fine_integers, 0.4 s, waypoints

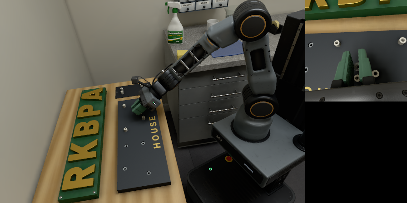R 473 -245 932, 79 -16 -60, -20 -98 1, 12. Base. Camera 654 380 1523, -29 -70 -65, -89 45 -9
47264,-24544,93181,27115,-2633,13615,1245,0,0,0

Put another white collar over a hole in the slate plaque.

48823,-15017,92651,27856,-568,14048,0,0,0,-3
